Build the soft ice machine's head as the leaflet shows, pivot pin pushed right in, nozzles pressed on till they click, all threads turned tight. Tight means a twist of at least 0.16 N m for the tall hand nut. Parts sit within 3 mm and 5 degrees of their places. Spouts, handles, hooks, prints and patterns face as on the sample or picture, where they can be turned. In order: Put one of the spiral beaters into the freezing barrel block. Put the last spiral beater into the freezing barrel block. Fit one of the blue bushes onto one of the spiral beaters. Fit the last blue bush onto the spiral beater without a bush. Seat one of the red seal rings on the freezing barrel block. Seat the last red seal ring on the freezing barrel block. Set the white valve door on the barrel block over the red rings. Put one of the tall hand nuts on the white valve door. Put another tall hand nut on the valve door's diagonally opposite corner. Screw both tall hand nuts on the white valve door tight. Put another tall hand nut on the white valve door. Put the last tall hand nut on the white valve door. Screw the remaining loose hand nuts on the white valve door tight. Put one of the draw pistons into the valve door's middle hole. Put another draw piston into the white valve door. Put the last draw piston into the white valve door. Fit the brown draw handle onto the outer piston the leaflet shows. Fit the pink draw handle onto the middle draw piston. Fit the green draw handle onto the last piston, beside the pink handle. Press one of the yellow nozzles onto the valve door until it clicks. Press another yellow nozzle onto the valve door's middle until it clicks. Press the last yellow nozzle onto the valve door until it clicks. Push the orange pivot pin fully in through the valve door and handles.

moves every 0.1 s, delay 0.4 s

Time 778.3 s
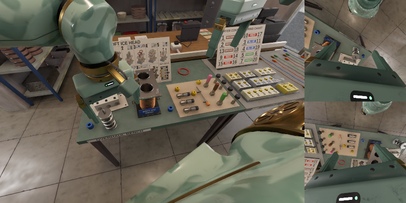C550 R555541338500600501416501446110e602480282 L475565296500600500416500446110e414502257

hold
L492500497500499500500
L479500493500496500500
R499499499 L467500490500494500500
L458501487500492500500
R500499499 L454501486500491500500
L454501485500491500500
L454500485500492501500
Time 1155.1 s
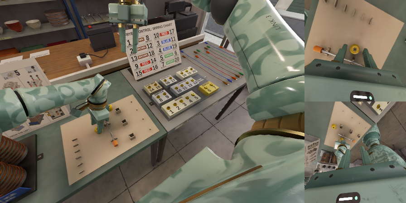C550 R480548348492592462598500480030e545510333 L435621309472592474432500574048e420539265

hold
L500499499500500500460
L500499499500500500460
L500499500500500500460
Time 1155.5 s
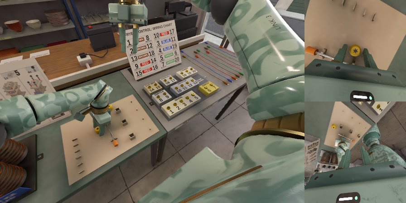C550 R480548348492592462598500480030e545510333 L435626310472592474433500574048e421544266

L500500500500500500490
L500500499500500500490
L500499499500500500490
hold
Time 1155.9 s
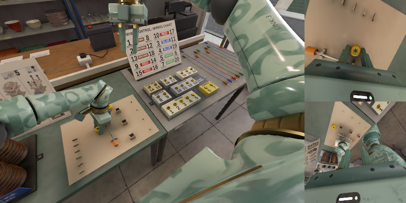C550 R480548348492592462598500480030e545510333 L435626310472592474433500574032e421543266

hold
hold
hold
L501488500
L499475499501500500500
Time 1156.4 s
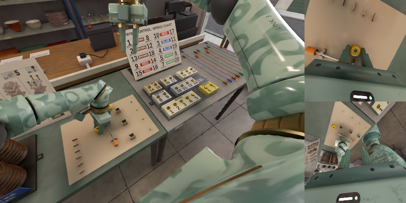C550 R480548348492592462598500480030e545510333 L435626310472592474433500574032e421543266

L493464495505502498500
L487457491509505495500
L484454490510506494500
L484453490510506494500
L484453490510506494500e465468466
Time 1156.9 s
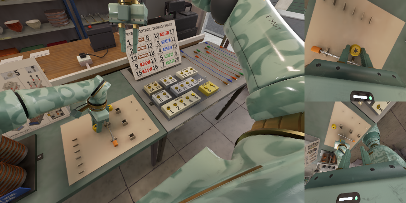C550 R479548348492592462598500480030e545510333 L434619309472593476433499574032e419539265

L484453490510506494500
L485453490510506494500
L485453490510506494500
L484453490510506494500
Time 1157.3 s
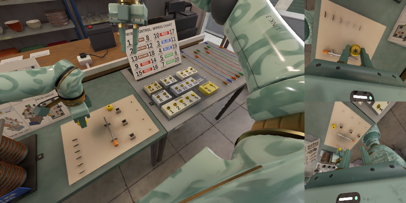C550 R480548348492592461598500480030e545510333 L426596305481598496440491580032e397521250

L485453490511506495500
L485453490511506495500
L484452489510506494500
L482454488510506493500
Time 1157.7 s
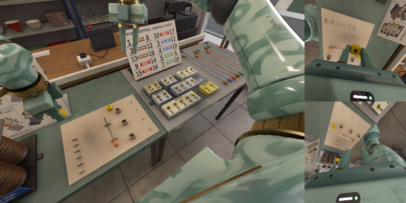C550 R480548348492592461598500480030e545510333 L420575301490599514447483583032e386512233

L480458486511506494500
L474465482512507494500
L468472479513507493500
L464482476512506493500
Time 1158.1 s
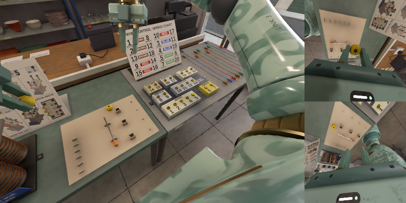C550 R480548348492592462598500480030e545510333 L413557297500596528452475584032e380509220

L461491474511506494500
L461495473511506494500
L461497473511506494500
L461498473511506494500
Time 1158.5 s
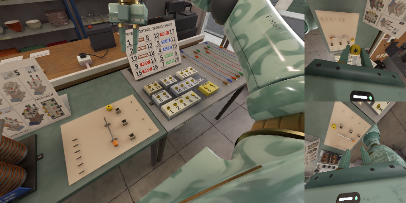C550 R480548348492592462598500480030e545510333 L398542287515587547458462583032e374515195

L461498472511506494500
L461498472511506495500
L461499473511507495500
L462505474512507494500
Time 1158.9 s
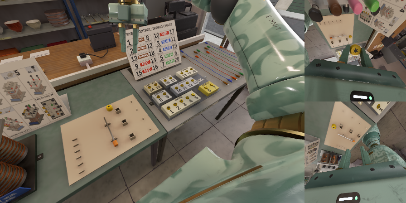C550 R480548348492592462598500480030e545510333 L381540275527576559461452579032e374525176

L465514476512507493500
L469525479513507493500
L475533483513507494500
L481539487512506495500
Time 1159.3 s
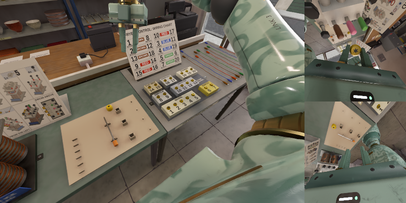C550 R480548348492592462598500480030e545510333 L363541263540562568464442573032e376530167

L486543490511506495500e495507510
L488545492511506495500
L488543492511505495500
L491535493508504496500
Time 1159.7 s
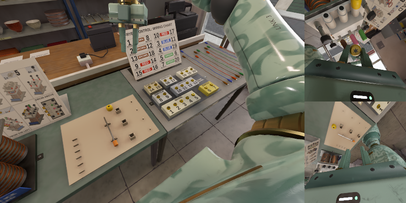C550 R480548348492592462598500480030e545510333 L352553255551545573465434566032e376533165

L494523495506503498500
L497511498503502499500
hold
hold
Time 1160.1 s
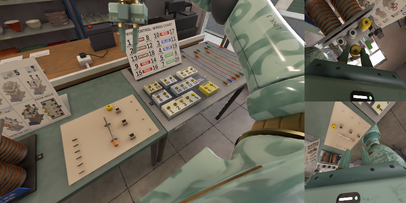C550 R480547348492592462598500480030e545509333 L347572251561529574464427558032e374537173

hold
L501500500
L501502502
L501503504
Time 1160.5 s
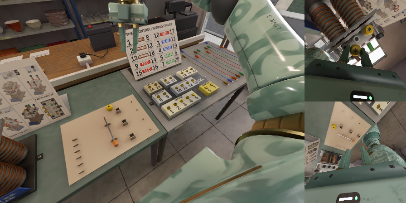C550 R480547348492592462598500480030e545510333 L346576250563525574464425556032e373541179

L500503505499500500500
L500502505
L501502504
L501503504
L500503504500499500500
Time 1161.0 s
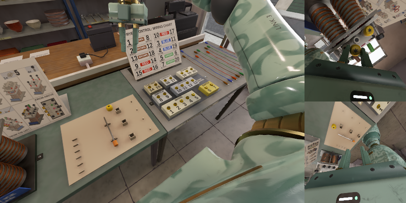C550 R480547348492592462598500480030e545510333 L346577251563525574464425556032e373542179

L500503504
L501503504499500500500
L501502505
L500502505
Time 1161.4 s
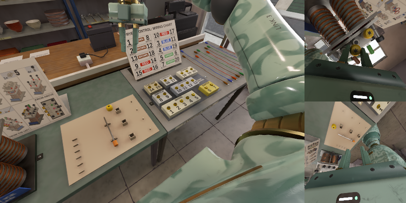C550 R480547348492592462598500480030e545510333 L346579254563526573464426557032e372542181

L500503504500499501500
L501503504
L501502504
L501502504499500500500
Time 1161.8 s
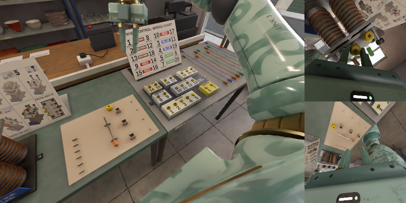C550 R480547348492592462598500480030e545510333 L346580256563526573464427557032e372543183

L503501503
L505500503
L505499502
L505499502
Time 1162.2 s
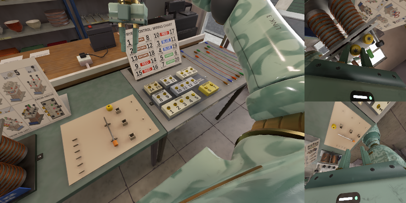C550 R480547348492592462598500480030e545510333 L346582258562527574464426557032e372544185

L505499503
L505500503
L507499503
L508499504
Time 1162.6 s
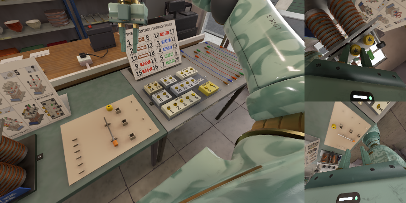C550 R480547348492592462598500480030e545510333 L348582259562527574464427558032e372543183

L510499505
L511499506
L513500506
L502498500500500500500
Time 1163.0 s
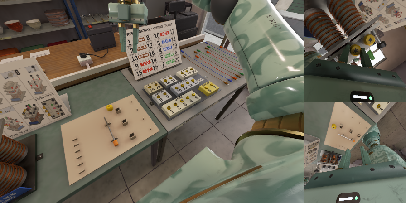C550 R480547348492592462598500480030e546510333 L349582260561528574463427557032e373543181

L502499500500502500500
hold
hold
hold
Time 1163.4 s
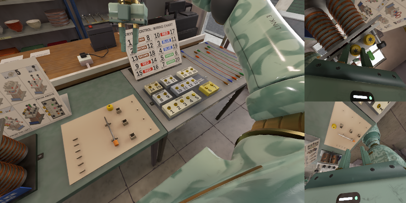C550 R480547348493592462598500480030e546510333 L350582261560527575463426557032e373543181

hold
hold
L504500502500501499500
L506500504501502499500
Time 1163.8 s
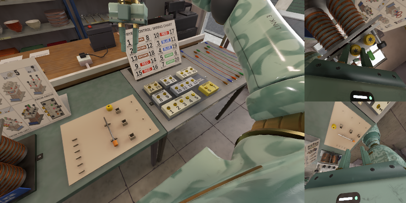C550 R480547348492592462598500480030e545510333 L349582260561528574464427557032e373543182

L509500505
L510500506
L512500507500502499500
L514500508
L516500509
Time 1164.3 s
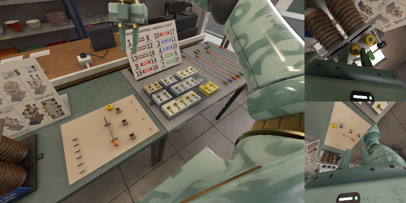C550 R480547348492592462598500480030e546510333 L349582261561527574464426557032e373543182

L518500510
L520500511
L522500512500504499500
L523500513
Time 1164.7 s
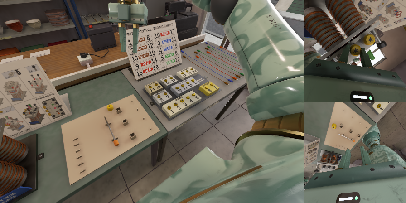C550 R480547348493592462598500480030e546510333 L350582261561527575463426556032e374543181

L521500512
L504497501500500501500
hold
L505497502500500500500
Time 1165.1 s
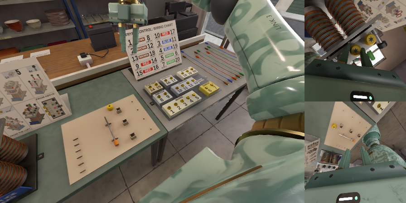C550 R480547348493592462598499480030e546510333 L351582262560527575463426556032e374543180

hold
hold
hold
L502497501
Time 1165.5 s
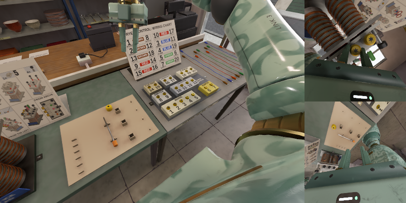C550 R480547348492592462598500480030e546509333 L350582261559528575463426556032e373542179

L500497499
L499497498
hold
hold
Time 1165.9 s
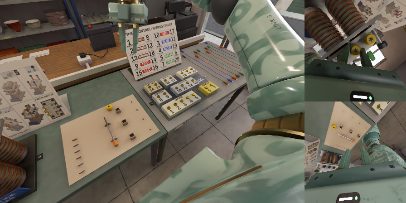C550 R480547348492592462598500480030e546509333 L350582261560528575464426557032e373542179

L500499499500500500500
hold
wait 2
L500499499
hold
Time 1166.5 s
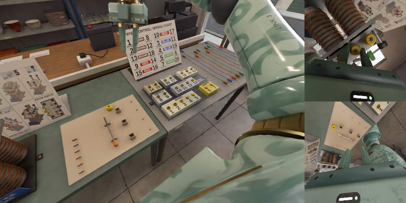C550 R480547348492592462598500480030e545509333 L350582261560528575464426557032e373543180

hold
hold
L500499499500500500510
L500499499500500500509
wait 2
L498500498
L485499490
L479495480501501501500
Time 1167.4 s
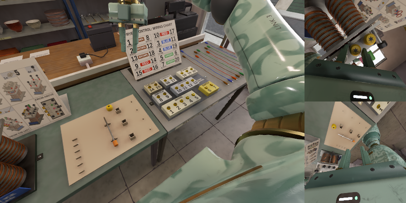C550 R480547348492592462598500480030e545510333 L350582261560528575464426557041e373543180

L497484473502504505500
L518473469503508509500
L528468467504510511500
L529468467504510512500
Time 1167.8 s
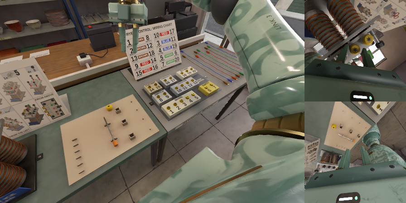C550 R480547348492592462598500480030e545510333 L346581258560528575464426557041e372543182

L529469467503510511500
L531469469503510511500
L534471476504511513500
L538475486504512513500
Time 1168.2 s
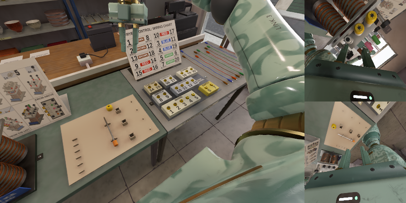C550 R480547348492592462598500480030e545510333 L352570245564533569481419556041e375538169

L541482501504512513500
L543489514504512513500
L542495524504511512500
L541499531504510512500
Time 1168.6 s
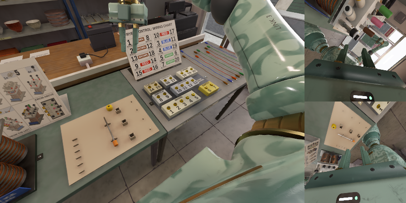C550 R480547348492592462598500480030e545510333 L366557233567542561505415552041e382535153

L541500533504510511500
L540501533504510511500
L540501533504509511500
L540500533504509511500
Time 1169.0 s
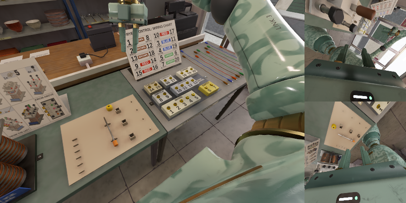C550 R480547348492592462598500480030e545510333 L387553242568553551533416543041e383534151

L540501534504509511500e485494534
L540501534504509511500e486491539
L540500533504509511500e488490543
L540501533504509512500
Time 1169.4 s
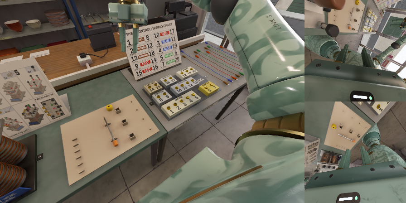C550 R480547348492592462598500480030e545510333 L402553255566560545550420534041e379533159

L539502534504509512500
L537504535504510511500
L533510537505510512500
L528518539505510512500
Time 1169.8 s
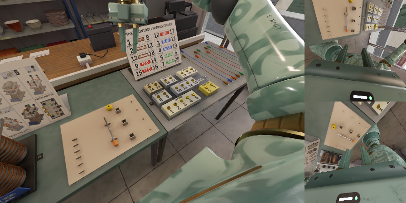C550 R480547347492592462598500480030e545509333 L419554270561569540567429521041e373530176

L520525539504510512500
L513531539504510512500
L508535538505510512500
L505538536505509511500e514503537
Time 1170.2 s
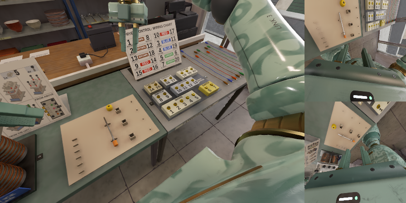C550 R480547347492592462598500480030e545509333 L434558286553577535581442506041e372525200

L503539536504509511500e516506536
L503538536504509512500
L504539536505509512500
L504538537505509511500
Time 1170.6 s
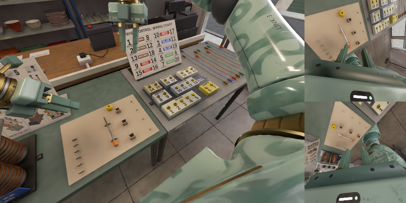C550 R480547347492592462598500480030e545509333 L439572303544584532590457489041e377526221

L503538537504509511500
L503539536504509511500
L503539536505509512500
L503536535505509511500
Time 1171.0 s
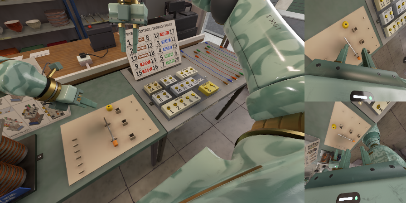C550 R480548348492592462598500480030e545510333 L440592321532589531593476472041e387531241

L503528527503507509500
L503519517502504506500
L502508508502502503500
L501502502
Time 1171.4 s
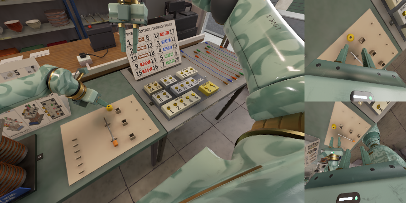C550 R480548348492592462598500480030e545510333 L440607335523592532591492459041e397537251

hold
L500500500
L500502501
L500510503
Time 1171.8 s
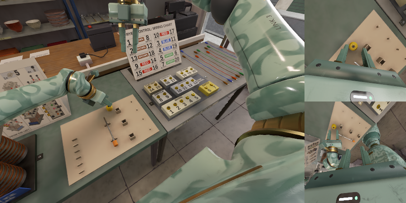C550 R480547348492592462598500480030e545510333 L441613341518593533589500454041e406542258

L500519505499500501500
L500523504
L500521502
L500517500
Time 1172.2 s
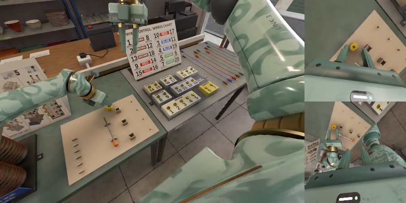C550 R480548348492592462598500480030e545510333 L441615342518593534589500454041e406542258

L500511499
L501505500
L501501500
hold
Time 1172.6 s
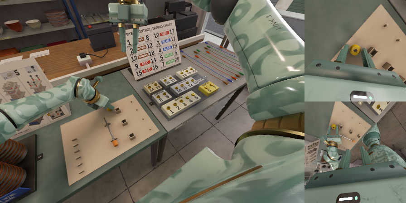C550 R480548348492592462598500480030e545510333 L441624343517593532589500454041e411548260

L500499499500500500460
hold
hold
hold
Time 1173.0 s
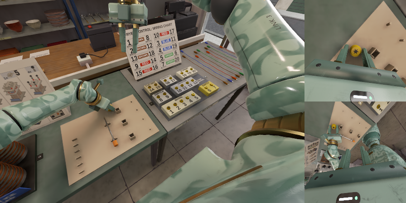C550 R480548348492592462598500480030e545510333 L441626343517593533589500454041e412550260

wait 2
L500488499
L499475498
L494463491499497495500
L488456483498494490500
L485453480498492489500
